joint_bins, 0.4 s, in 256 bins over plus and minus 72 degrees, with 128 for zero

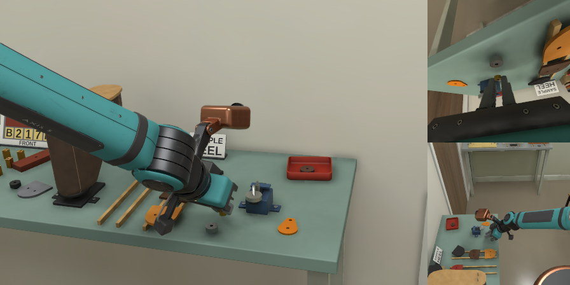R joints 63 -2 132 60 23 -80, 408 -504 37, 57 -36 -73, 54 84 0, 12. Camera -441 -499 534, 92 0 -40, -3 -100 -7

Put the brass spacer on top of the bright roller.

131 130 116 116 140 134 0
